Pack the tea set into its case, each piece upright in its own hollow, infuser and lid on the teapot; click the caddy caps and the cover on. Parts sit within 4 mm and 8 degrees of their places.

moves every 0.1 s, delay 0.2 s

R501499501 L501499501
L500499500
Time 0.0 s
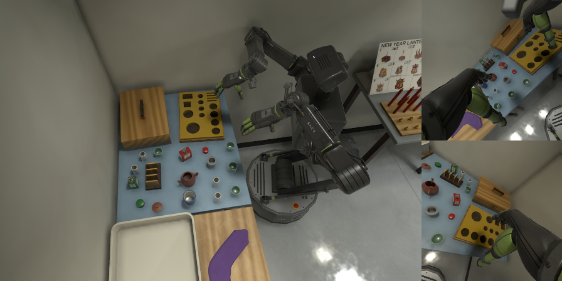C557 R519740468501600500400501509096t515488623i521606624m504606625r487607622l472604602e553712539 L545726412500600501600500491096t515512623i521394624m504394625r487393622l472396602e604691342

L498498495500499501500
L494497487501498502500
L490496478502498503500e506516486
L487496469503498503500e509522483
L485498462503497503500e508528480
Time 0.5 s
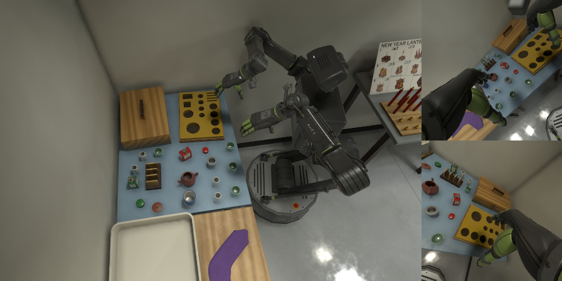C557 R519740468501600500400501509096t515488623i521606624m504606625r487607622l472604602e553712539 L544726409499600502600501492096t515512623i521394624m504394625r487393622l472396602e604693340

L484503456502497503500e505536477
L482509453502498503500e503542477
L481517454502499502500e500546479
L480525457502500501500e494551482
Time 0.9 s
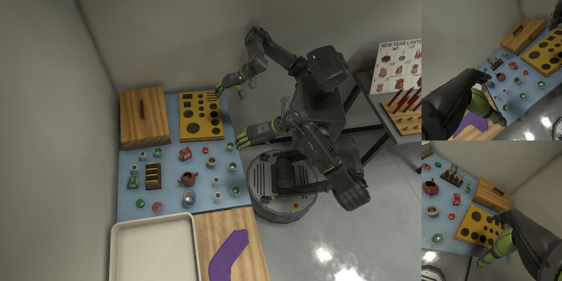C557 R519740468501600500400501509096t515488623i521606624m504606625r487607622l472604602e553712539 L537725393494600506600506496096t515512623i521394624m504394625r487393622l472396602e607705331

L479531464501502500500e489554485
L477537473500505499500e482553491
L476541484499507498500e476551496
Re500499499 L476542495498509497500e473547501
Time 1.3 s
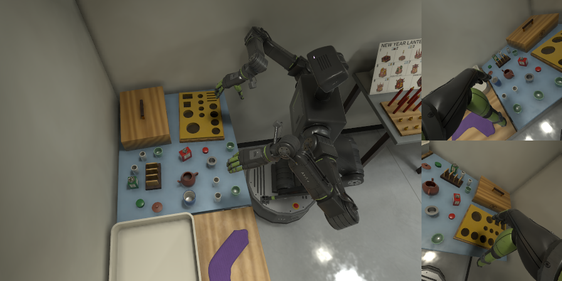C557 R519740467501600500400501509096t515488623i521606624m504606625r487607622l472604602e553712539 L528736374493599511600508496096t515512623i521394624m504394625r487393622l472396602e605727323

L477540504496510497500e470543505
L478534512495512499500e469536509
L480531517495512499500
L483525519495511499500
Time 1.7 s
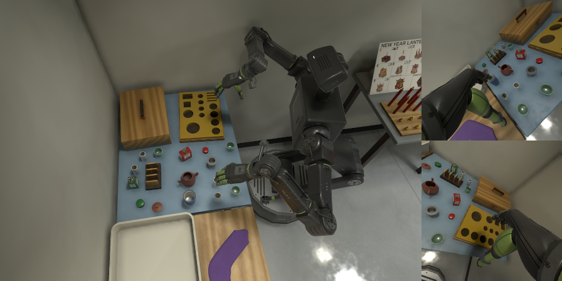C557 R519740468501600500400501509096t515488623i521606624m504606625r487607622l472604602e553712539 L518753370497600509598504483096t515512623i521394624m504394625r487393622l472396602e594748323

L487518518496509500500
L491513515496507500500
L495507510497505500500
L498502506
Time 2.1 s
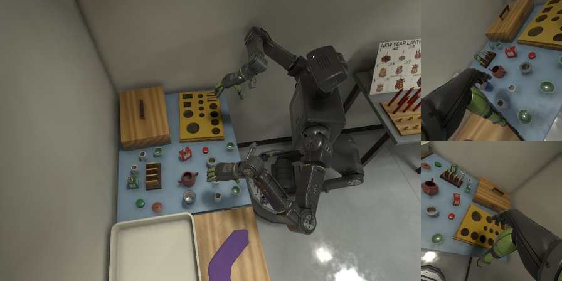C557 R519740468501600500400501509096t515488623i521606624m504606625r487607622l472604602e553712539 L510765377500600502594501467096t515512623i521394624m504394625r487393622l472396602e582759328

hold
L501499501
hold
hold
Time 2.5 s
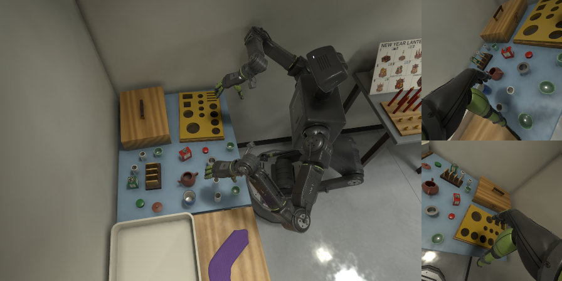C557 R519740468501600500400501509096t515488623i521606624m504606625r487607622l472604602e553712539 L508768380500600500593500462096t515512623i521394624m504394625r487393622l472396602e578761330

hold
hold
L502497502
hold
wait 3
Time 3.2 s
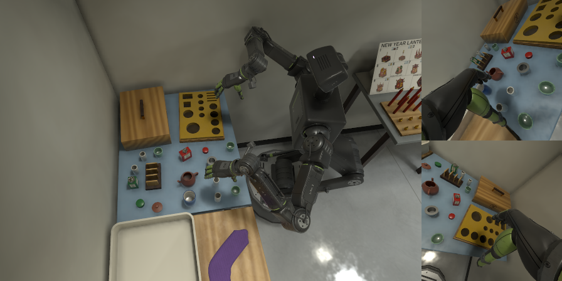C557 R519740468501600500400501509096t515488623i521606624m504606625r487607622l472604602e553712539 L509767380500600500593500463096t515512623i521394624m504394625r487393622l472396602e578761330

R502501499498500499500
R503503495494500498500
R505506490490500496500e499505503
R508508487486501493500e499507505
R511509483483502491500e499509506
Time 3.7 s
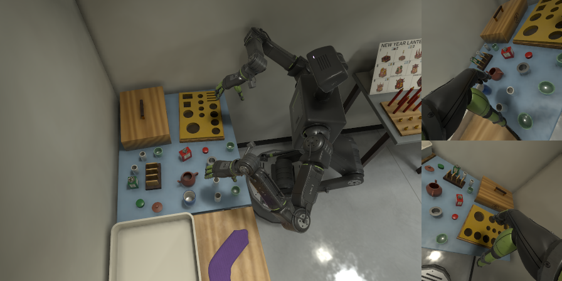C557 R520741466503600494400504508096t515488623i521606624m504606625r487607622l472604602e552713540 L509767380500600500593500463096t515512623i521394624m504394625r487393622l472396602e578761330

R514508479479503488500e498513507
R517506476475504485500e499514509
R519503473472506482500e499517511
R522499472469508478500e499520511
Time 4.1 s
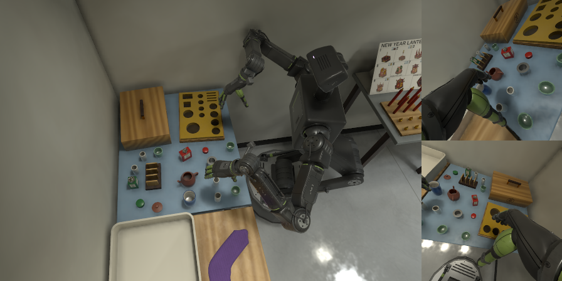C557 R525745456518593467403522509096t515488623i521606624m504606625r487607622l472604602e552717542 L509767380500600500593500463096t515512623i521394624m504394625r487393622l472396602e578761330

R523493473467510473500e500522512
R523485475465512468500e502522514
R501499502499500500500
R502499500499500499500
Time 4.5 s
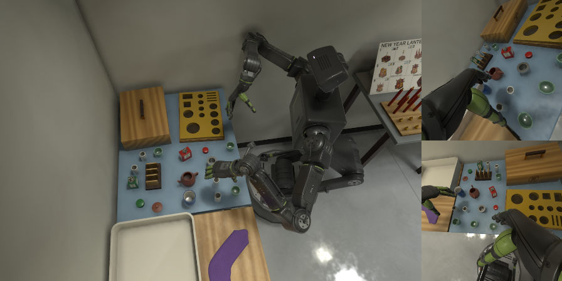C557 R532744446533572439411546505096t515488623i521606624m504606625r487607622l472604602e551723546 L509767380500600500593500463096t515512623i521394624m504394625r487393622l472396602e578760330

hold
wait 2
B500500501
B502502507
B504505518
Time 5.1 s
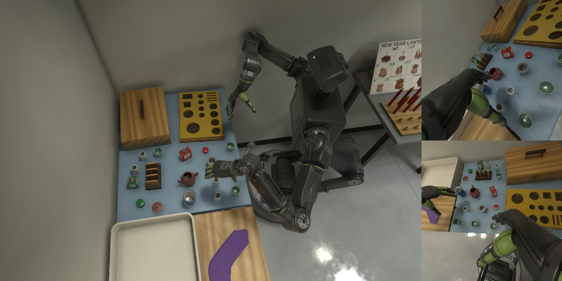C557 R533744445534571438412547505096t515488623i521606624m504606625r487607622l472604602e551724546 L509767380500600500593500463096t515512623i521394624m504394625r487393622l472396602e578760330

B506509531
B508513542
B511517552
B512520561
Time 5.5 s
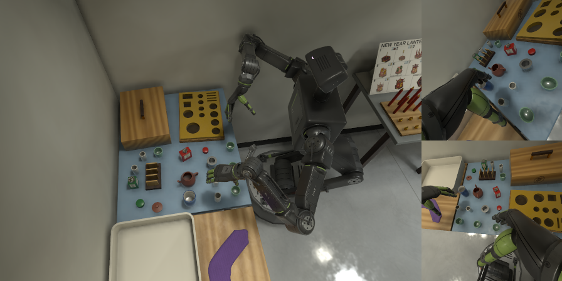C557 R531744440537571440412547501096t515488623i521606624m504606625r487607622l472604602e545724540 L511767373500600500594500467096t515512623i521394624m504394625r487393622l472396602e583760326

B513521567
B514522572
B515524577
B515525579
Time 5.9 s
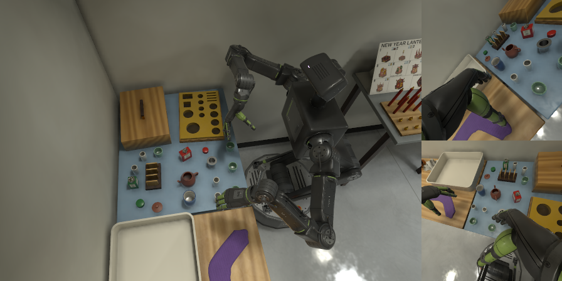C557 R530744415547571447413547485096t515488623i521606624m504606625r487607622l472604602e526724517 L521767346500600500599500484096t515512623i521394624m504394625r487393622l472396602e601760312

B515524578
B514523575
B514522570
B513520564
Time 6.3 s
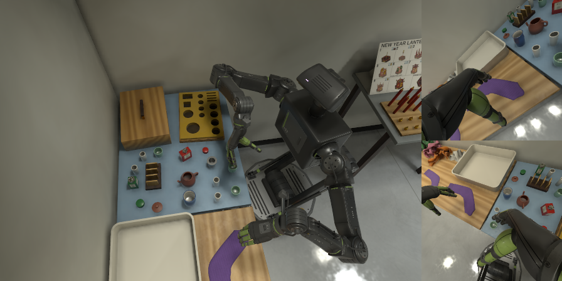C557 R535744384558571460419547466096t515488623i521606624m504606625r487607622l472604602e507723483 L542767315500600500600500508096t515512623i521394624m504394625r487393622l472396602e628760301

B511517555
B509515547
B507511535
B505507524
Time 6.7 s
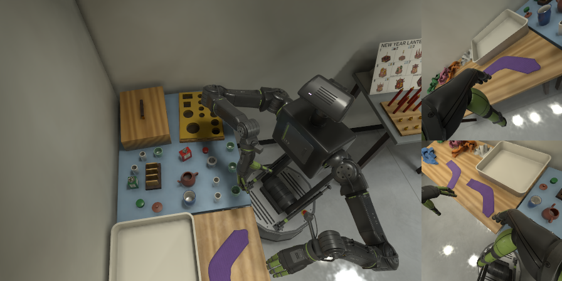C557 R544744360565571472427547450096t515488623i521606624m504606625r487607622l472604602e498723451 L565767293500600500596500527096t515512623i521394624m504394625r487393622l472396602e651760296

B502503512
hold
hold
hold
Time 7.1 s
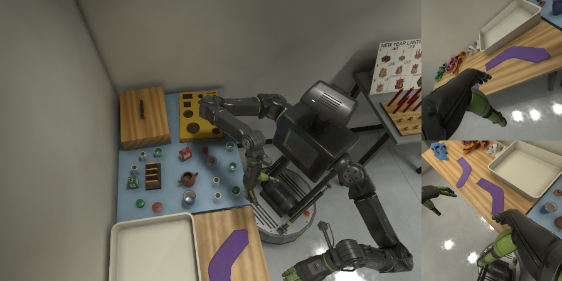C557 R549744350567571477431547445096t515488623i521606624m504606625r487607622l472604602e496724438 L576767286500600500594500534096t515512623i521394624m504394625r487393622l472396602e661760295

hold
hold
R500497501 L500497501
R500492502e500493500 L500491502e500493500
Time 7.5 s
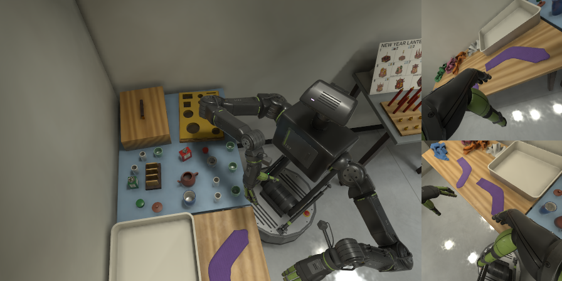C557 R549744351567571477431547445096t515488623i521606624m504606625r487607622l472604602e496724438 L575767286500600500594500534096t515512623i521394624m504394625r487393622l472396602e661760295

R500486502e500487500 L500485502e501486500
R500481502e500482500 L500480502e501482500
R500477502e501479499 L500477502e498481499
R500475502e501478499 L500475501e498480499
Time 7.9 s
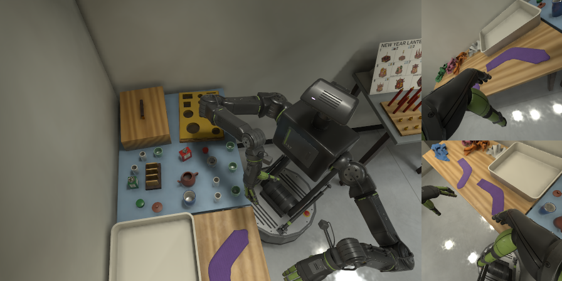C557 R549741351567571477431547445096t515488623i521606624m504606625r487607622l472604602e496721438 L575764286500600500594500534096t515512623i521394624m504394625r487393622l472396602e661757295

R501476501e501479499 L500476501e498480500
R501478501e500480499 L500478501e499481500
R500479501e500480499 L500479501e500480500
R500480502e500480500 L500480502e501480501
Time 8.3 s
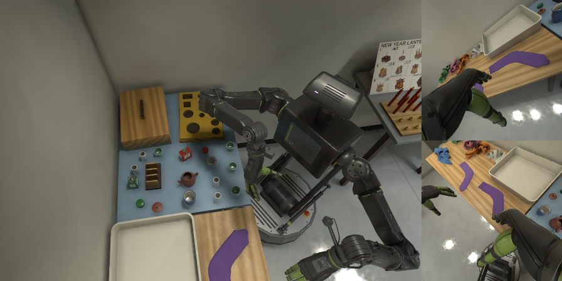C557 R549731351567571477431547445096t515488623i521606624m504606625r487607622l472604602e496711438 L575754286500600500594500534096t515512623i521394624m504394625r487393622l472396602e660749295

R500478502e500479500 L501478502e501479500
R500479502e500480500 L501478502e500480500
R500480502e500481499 L500479501e501480500
R501480501e500481499 L500480501e501480500
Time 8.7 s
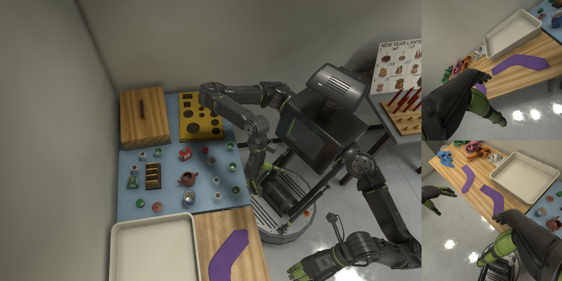C557 R549722351567571477431547445096t515488623i521606624m504606625r487607622l472604602e496702438 L575745286500600500594500534096t515512623i521394624m504394625r487393622l472396602e660740295

R501479501e500480499 L500479501e500481500
R500478502e500479499 L500478502e499480500
R500479502e500479500 L500478502e501479500
R500480502e500480500 L500479502e501480500
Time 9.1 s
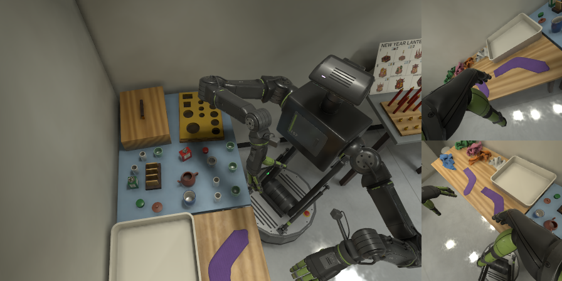C557 R549714351567571477431547445096t515488623i521606624m504606625r487607622l472604602e496694438 L575737286500600500594500534096t515512623i521394624m504394625r487393622l472396602e660731295

R501480502e500481499 L501479502e500481500
R500481502e500481499 L501480501e501481501
R500485502e499483500 L500484501e504480502
R500490502e499488500 L500490502e503486501
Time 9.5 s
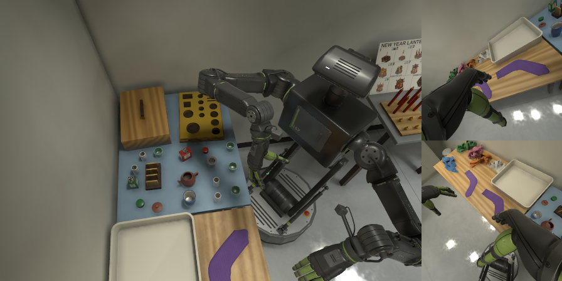C557 R549705351567571477431547445096t515488623i521606624m504606625r487607622l472604602e496685438 L575728286500600500594500534096t515512623i521394624m504394625r487393622l472396602e660722295

L500496502
hold
hold
hold
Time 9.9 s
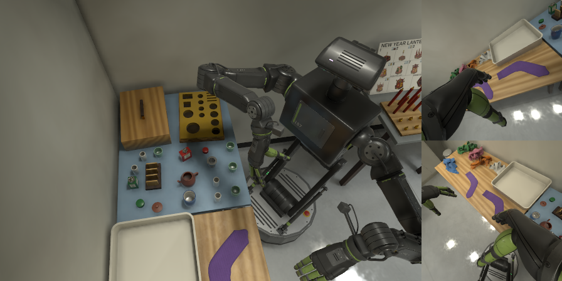C557 R549701351567571477431547445096t515488623i521606624m504606625r487607622l472604602e496680438 L575724286500600500594500534096t515512623i521394624m504394625r487393622l472396602e661717295

hold
R501498501
R502498501500500498500
R505498500499501495500
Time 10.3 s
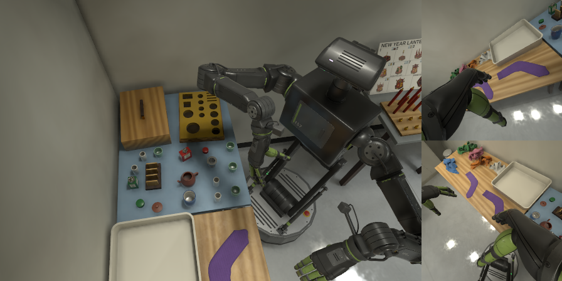C557 R549701351567571477431547445096t515488623i521606624m504606625r487607622l472604602e496680438 L575724286500600500594500534096t515512623i521394624m504394625r487393622l472396602e661717295

R510498499498502491500
R515496499498502486500e499507499
R518494498498503480500e498509501
R520491497498504476500e497512502
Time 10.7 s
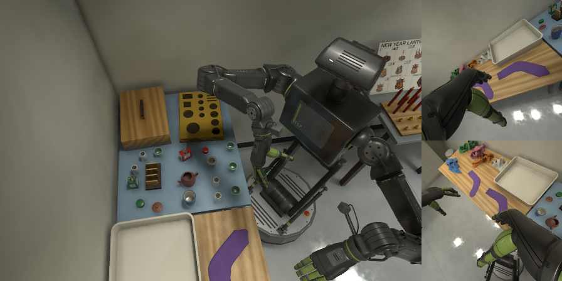C557 R553700350573563475435553445096t515488623i521606624m504606625r487607622l472604602e496682438 L575724286500600500594500534096t515512623i521394624m504394625r487393622l472396602e661717295

R522488496499505471500e497515501
R523484496500506467500e497517501
R521478496501508462500e497519502
R517473496503509458500e497522502
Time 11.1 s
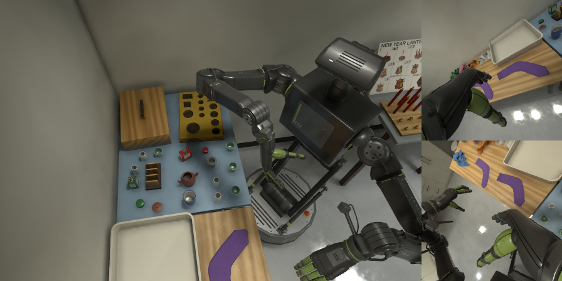C557 R562695348590531468456574449096t515488623i521606624m504606625r487607622l472604602e495686439 L575724286500600500594500534096t515512623i521394624m504394625r487393622l472396602e661717295

R510470496505509454500e497524504
R501468495508510450500e498525504
R491468493510511447500e498528506
R481469492511511444500e500528504
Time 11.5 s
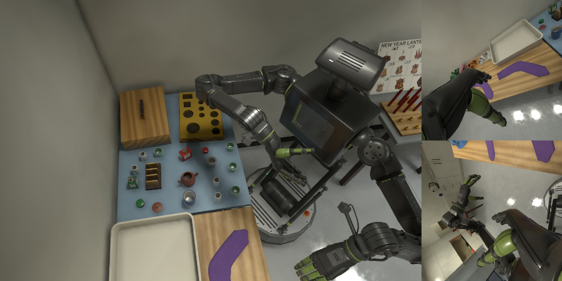C557 R568681344586475456504591458096t515488623i521606624m504606625r487607622l472604602e493695440 L575724286500600500594500534096t515512623i521394624m504394625r487393622l472396602e661717295

R470474491513510442500e500529507
R459482491515509441500
R450491491516509439500
R444505491516510438500
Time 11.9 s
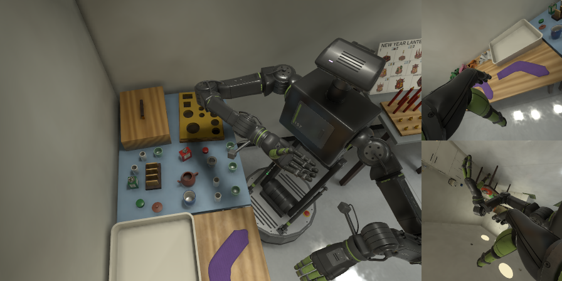C557 R556667339535433435568566469096t515488623i521606624m504606625r487607622l472604602e493706443 L575724286500600500594500534096t515512623i521394624m504394625r487393622l472396602e661717295

R440518492516510438500
R440530495515510438500
R443542498515511440500e507527509
R447553502514512442500e506522512
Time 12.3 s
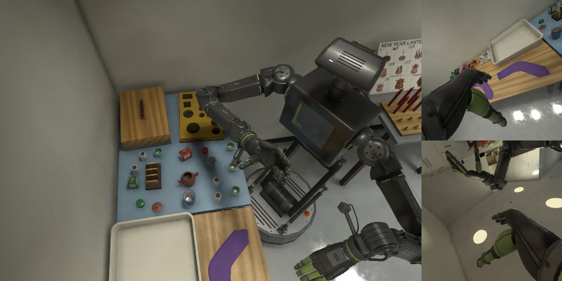C557 R529672333466453418593494464096t515488623i521606624m504606625r487607622l472604602e494718447 L575724286500600500594500534096t515512623i521394624m504394625r487393622l472396602e661717295

R454561507513513444500e507522512
R462566512512514447500e508522511
R471567517512515451500e508520511
R480567520512515455500e508517510
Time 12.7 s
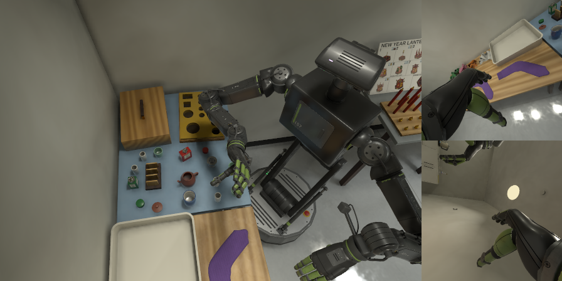C557 R506699334437517424553438442096t515488623i521606624m504606625r487607622l472604602e497729452 L575724286500600500594500534096t515512623i521394624m504394625r487393622l472396602e661717295

R487564523511516459500e507515511
R493559525511516464500e507513509
R498553525510515469500e507512507
R502546525510514473500e506510506
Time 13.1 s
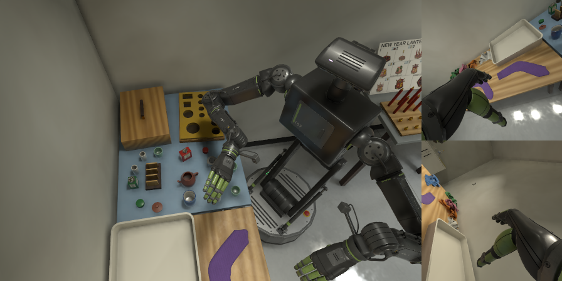C557 R498730344450567445493434425096t515488623i521606624m504606625r487607622l472604602e500736457 L575724286500600500594500534096t515512623i521394624m504394625r487393622l472396602e661717295

R503539523509512478500e505508506
R504530520507510482500e504506505
R504523517506509486500e503505503
R504516513505506491500
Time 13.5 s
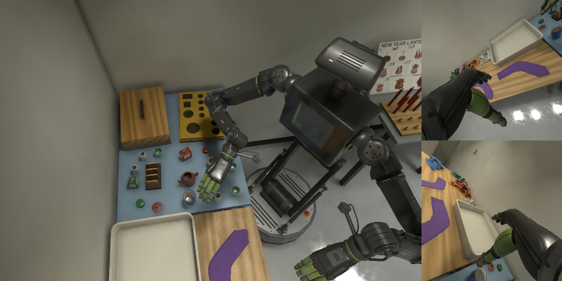C557 R500750354471589464457455422096t515488623i521606624m504606625r487607622l472604602e503741461 L575724286500600500594500534096t515512623i521394624m504394625r487393622l472396602e661717295

R503509508503503495500
hold
hold
R500499501500500500500
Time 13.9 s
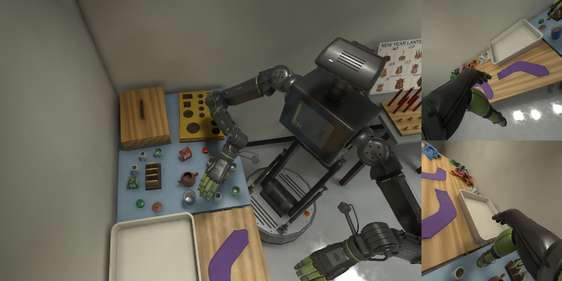C557 R502757359480594472445466424096t515488623i521606624m504606625r487607622l472604602e504743462 L575724286500600500594500534096t515512623i521394624m504394625r487393622l472396602e661717295

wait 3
R500498502
R501497503
hold
R500499502
hold
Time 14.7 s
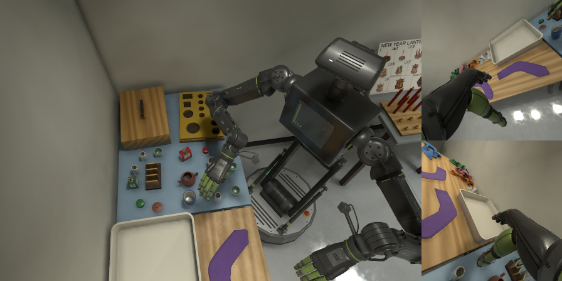C557 R502757359480594472445466424096t515488623i521606624m504606625r487607622l472604602e504743462 L575724286500600500594500534096t515512623i521394624m504394625r487393622l472396602e661717295

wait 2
Ri499500500m500487500r500495501
Ri496500500m500461491r500472499l501485506
Ri495500500m501444468r501440477l505454502
Ri496500500m502454454r502442452l507437477
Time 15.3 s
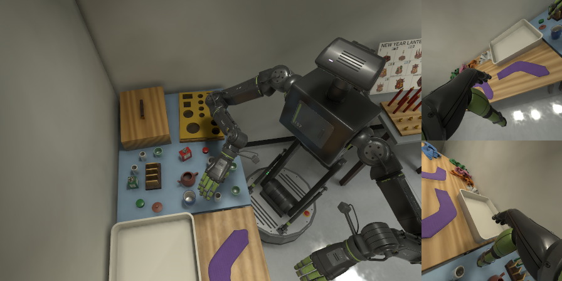C557 R501757359480594472445466424096t515488623i520606624m504598625r487603622l472604602e504743462 L575724286500600500594500534096t515512623i521394624m504394625r487393622l472396602e661717295

Rm502478461r505467448l506454454
Rr503493469l504482458
Rm500499493r500500492
Rm500500498r500500498l501500496
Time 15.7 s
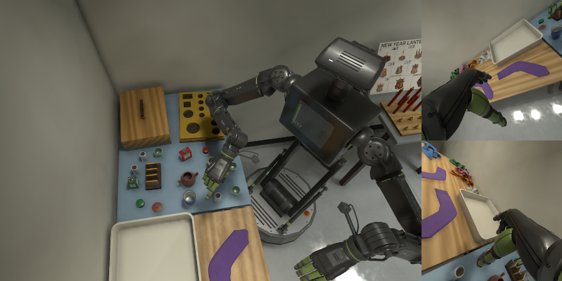C557 R501757359480594472445466424072t515488623i516605624m506544578r490540572l478537572e504743462 L575724286500600500594500534096t515512623i521394624m504394625r487393622l472396602e661717295

R499499503500501500500t500509501i499486501m500500499r499500498l500501498
R494499506t500512501i499484501l500501498
R485499511501503499500t500514501i500492501
R474499518502506498500t500505500i500497500
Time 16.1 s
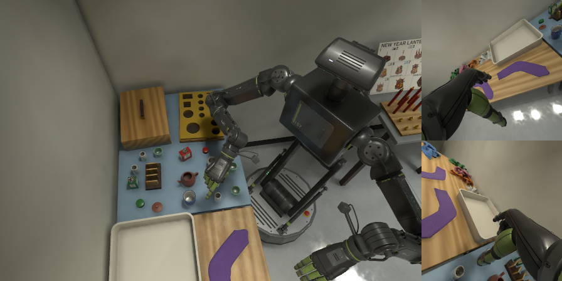C557 R501757360480594472445466424062t515493624i515596625m506544574r490540567l479539561e504743463 L575724286500600500594500534096t515512623i521394624m504394625r487393622l472396602e661717295

R464498525503509498500t500502500i500497500
R456498530504513497500t500509501i500486500m500500498r500500498l501500499
R452498532504516495500t500506500i500496500m500500499r500500499l501500500e495485516
R452499532504517494500t500501500i500503500m500500501e495485512
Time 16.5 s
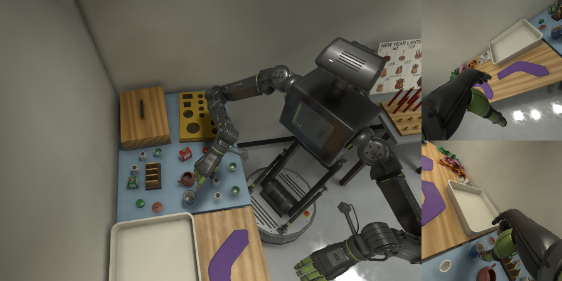C557 R488757368480595478436470429050t515502624i515589625m506544574r490540566l478539560e503740468 L575724286500600500594500534096t515512623i521394624m504394625r487393622l472396602e661717295

R452499532505518494500m500500501r500500501e496488507
R453499532505519494500e496490503
R453499532504519494500e496491501
R453501532503519493500e496492499
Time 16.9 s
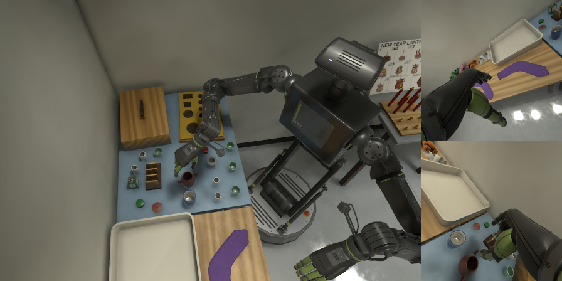C557 R467757381484598490418481447046t515505625i515589625m506544574r490540566l479539559e501734474 L575724286500600500594500534096t515512623i521394624m504394625r487393622l472396602e661717295

R452505532503518493500e496493497
R452509532502517494500e496494495
R454516531502516494500
R455525530501514495500
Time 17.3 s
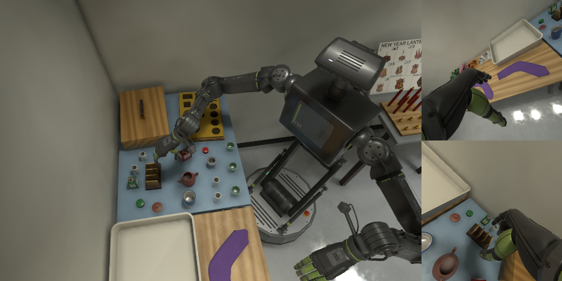C557 R446759395493600498405493471047t515504625i515589625m506544574r490540566l479539560e500730474 L575724286500600500594500534096t515512623i521394624m504394625r487393622l472396602e661717295

R460534527501510497500
R469542522
R480545515
R489540509500500501500
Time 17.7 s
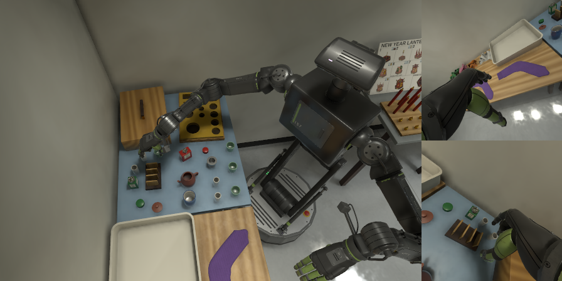C557 R428771407500600500401501488047t515504625i515589625m506544574r490540566l479539560e499731471 L575724286500600500594500534096t515512623i521394624m504394625r487393622l472396602e661717295

R496531504
R499521501
R501512500
R501504500
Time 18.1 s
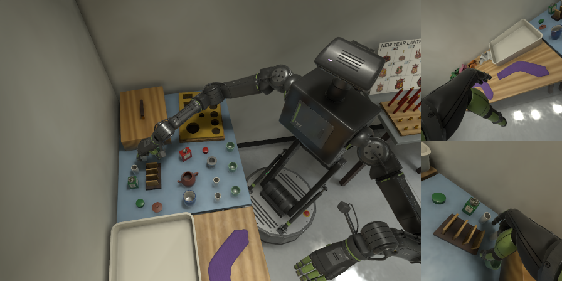C557 R423787410500600500401500489047t515504625i515589625m506544574r490540566l479539560e501735469 L575724286500600500594500534096t515512623i521394624m504394625r487393622l472396602e661717295

hold
hold
hold
L501499501
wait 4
R501499500
hold
hold
hold
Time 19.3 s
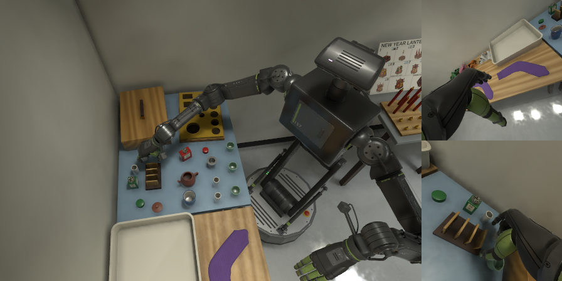C557 R423789410500600500401500488047t515504625i515589625m506544574r490540566l479539560e501737469 L575724286500600500594500534096t515512623i521394624m504394625r487393622l472396602e661717295

hold
Re502506495
Re505513491
Re508517489
Re508516488
Re508515487
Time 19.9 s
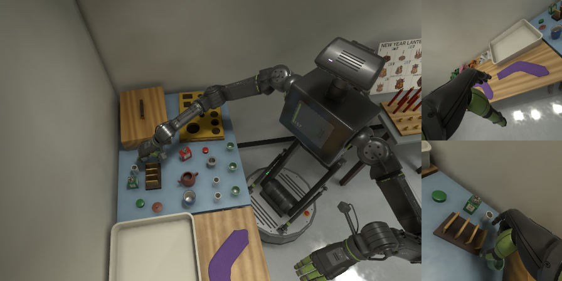C557 R423789410500600500401500488047t515504625i515589625m506544574r490540566l479539560e503739467 L575724286500600500594500534096t515512623i521394624m504394625r487393622l472396602e661717295

Re508515485
Re509515484
R501499501e507511486
hold
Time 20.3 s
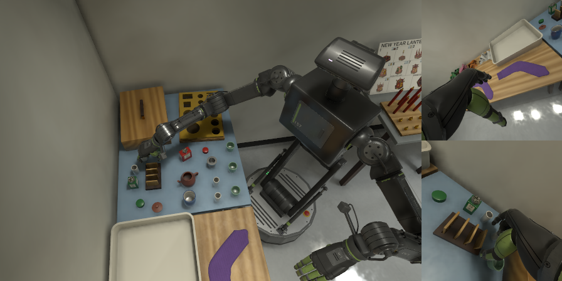C557 R423789410500600500401500488047t515504625i515589625m506544574r490540566l479539560e506746462 L575724286500600500594500534096t515512623i521394624m504394625r487393622l472396602e661717295

hold
hold
R501504501500499500500
R501509500
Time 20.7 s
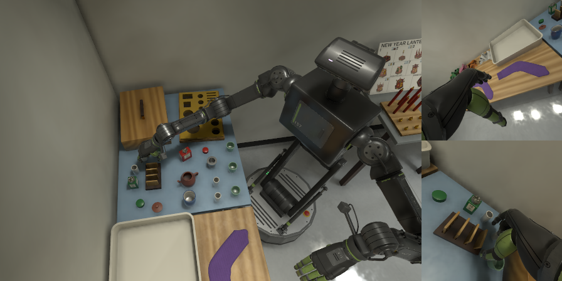C557 R423789410500600500401500488047t515504625i515589625m506544574r490540566l479539560e509749459 L575724286500600500594500534096t515512623i521394624m504394625r487393622l472396602e661717295

R501514500
R501515500499499500500
R502511500
R501506500
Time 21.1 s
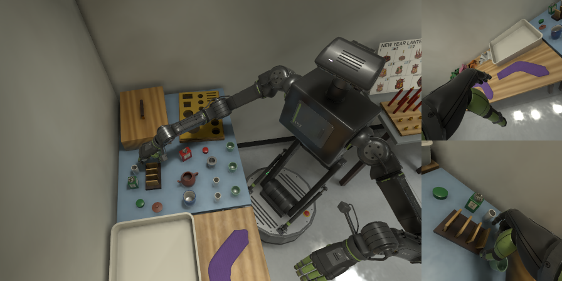C557 R423794410500600500401500487047t515504625i515589625m506544574r490540566l479539560e509750459 L575724286500600500594500534096t515512623i521394624m504394625r487393622l472396602e661717295

R501502500
hold
hold
hold
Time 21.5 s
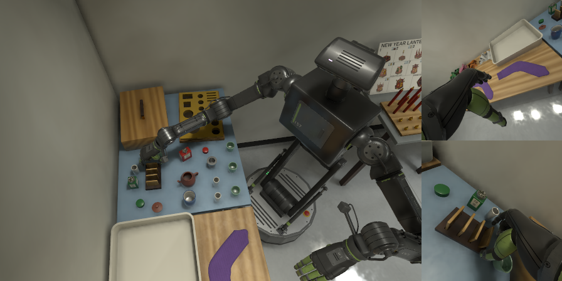C557 R424796409500600499401500486047t515504625i515589625m506544574r490540566l479539560e510751458 L575724286500600500594500534096t515512623i521394624m504394625r487393622l472396602e661717295

Rt500511500i500488500
hold
Rt500510500i500490500
Rt500502500
Rt500509499i501488499m500500499r500500499l500500499
